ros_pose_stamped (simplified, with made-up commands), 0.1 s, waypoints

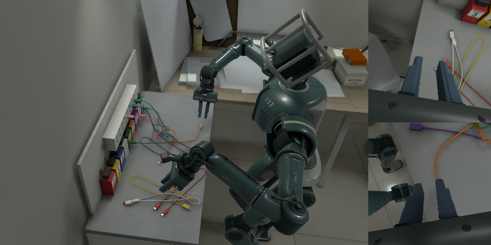R 379 -154 112, 5 42 -91, 99 -13 0, 19. L 462 411 260, 57 0 -82, 1 -100 0, 22. Base. Camera 313 1138 1175, 9 -75 -65, -99 -13 2
right_pose: {position: {x: 0.3790, y: -0.1535, z: 0.1122}, orientation: {x: -0.735, y: -0.643, z: -0.161, w: 0.143}}
right_gripper: {position: 0.0191}
left_pose: {position: {x: 0.4625, y: 0.4111, z: 0.2599}, orientation: {x: -0.955, y: -0.004, z: -0.297, w: 0.000}}
left_gripper: {position: 0.0221}
base: {forward: 0.0000, left: 0.0000, turn_left: 0.000}

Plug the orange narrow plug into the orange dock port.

right_pose: {position: {x: 0.3802, y: -0.1537, z: 0.1123}, orientation: {x: -0.738, y: -0.639, z: -0.163, w: 0.143}}
left_pose: {position: {x: 0.4622, y: 0.4100, z: 0.2606}, orientation: {x: -0.955, y: -0.004, z: -0.297, w: 0.001}}
base: {forward: -0.0005, left: -0.0170, turn_left: 0.002}
